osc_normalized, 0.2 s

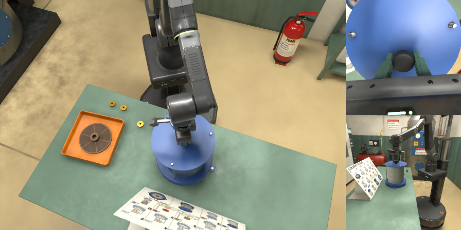R 540 -57 245, -1 0 -100, -100 6 0, 39. Base. Camera 917 -110 1170, -45 4 -89, 20 98 -6

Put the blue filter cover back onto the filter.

[0.002, 0.001, -0.001, 0.000, 0.000, 0.000, -0.02, 0.000, 0.000, 0.000]
